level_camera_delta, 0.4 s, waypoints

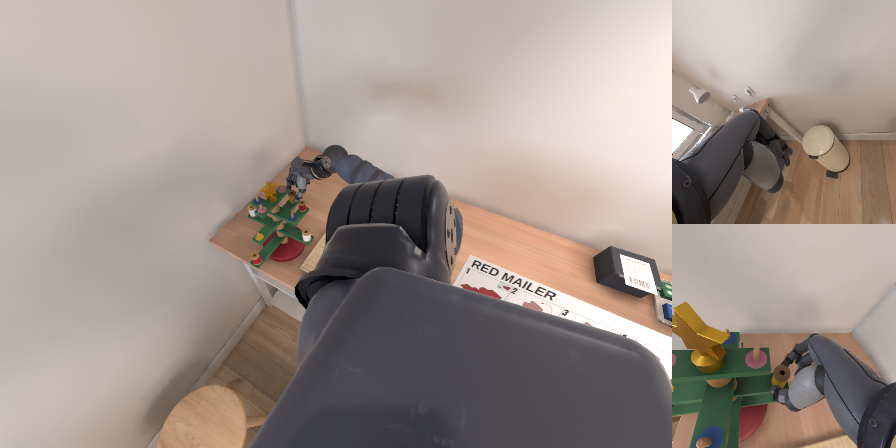R -140 608 594, -35 91 -23, -55 0 83, 18, tips 15 25 124, 15 70 125, 7 45 63, -10 43 56, -22 41 51. L -405 667 -369, -25 97 -4, 96 26 10, 0, tips 21 -44 80, 18 -48 125, 6 -43 74, -10 -40 66, -22 -39 60. Base. Head -71 52. Camera 785, 0 79 61, 100 0 0

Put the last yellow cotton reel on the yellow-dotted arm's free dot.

R502483499500500500503t500498500i500502500m499499511r500499507l501498505 Lt501499500i499500500m500500501r500500500l500500500 B500500500
